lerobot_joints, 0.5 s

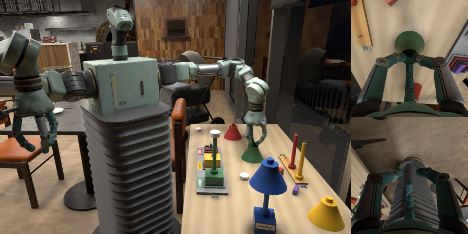R joints 126 73 -102 120 -118 131 -7, 354 -379 289, 0 0 -100, -99 -13 0, 33, tips 0 -25 147, 21 13 147, -21 12 147. L joints 96 77 -107 110 -121 94 -86, 400 439 83, 0 0 -100, -3 -100 0, 13, tips 0 15 146, 13 -8 146, -11 -6 146. Torso joints 331. Base. Camera 1052 -424 559, -78 53 -32, 57 82 -3
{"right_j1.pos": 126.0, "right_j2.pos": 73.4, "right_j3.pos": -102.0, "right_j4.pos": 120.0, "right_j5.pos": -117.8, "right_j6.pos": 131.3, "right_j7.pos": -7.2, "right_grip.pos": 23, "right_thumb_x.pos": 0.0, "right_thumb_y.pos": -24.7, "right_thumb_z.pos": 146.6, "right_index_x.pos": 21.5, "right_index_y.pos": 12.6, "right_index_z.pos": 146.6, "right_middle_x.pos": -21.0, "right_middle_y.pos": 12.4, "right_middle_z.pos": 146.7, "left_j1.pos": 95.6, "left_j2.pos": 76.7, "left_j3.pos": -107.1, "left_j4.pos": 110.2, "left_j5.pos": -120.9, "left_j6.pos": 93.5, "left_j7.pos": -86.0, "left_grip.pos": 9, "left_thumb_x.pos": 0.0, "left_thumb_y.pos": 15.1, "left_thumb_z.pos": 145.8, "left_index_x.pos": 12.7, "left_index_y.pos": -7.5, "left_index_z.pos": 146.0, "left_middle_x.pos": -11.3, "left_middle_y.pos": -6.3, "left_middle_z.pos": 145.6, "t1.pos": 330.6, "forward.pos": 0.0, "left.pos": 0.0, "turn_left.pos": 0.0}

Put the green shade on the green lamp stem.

{"right_j1.pos": 126.0, "right_j2.pos": 73.5, "right_j3.pos": -102.0, "right_j4.pos": 120.0, "right_j5.pos": -117.8, "right_j6.pos": 131.4, "right_j7.pos": -7.2, "right_grip.pos": 23, "right_thumb_x.pos": 0.0, "right_thumb_y.pos": -25.4, "right_thumb_z.pos": 146.7, "right_index_x.pos": 21.4, "right_index_y.pos": 12.5, "right_index_z.pos": 146.6, "right_middle_x.pos": -21.0, "right_middle_y.pos": 12.4, "right_middle_z.pos": 146.7, "left_j1.pos": 98.3, "left_j2.pos": 77.0, "left_j3.pos": -106.2, "left_j4.pos": 110.9, "left_j5.pos": -120.9, "left_j6.pos": 97.6, "left_j7.pos": -87.5, "left_grip.pos": 0, "left_thumb_x.pos": 0.0, "left_thumb_y.pos": 5.2, "left_thumb_z.pos": 140.5, "left_index_x.pos": -0.7, "left_index_y.pos": 0.9, "left_index_z.pos": 137.9, "left_middle_x.pos": 1.4, "left_middle_y.pos": 0.2, "left_middle_z.pos": 138.3, "t1.pos": 330.7, "forward.pos": 0.2, "left.pos": -0.1, "turn_left.pos": 0.0}
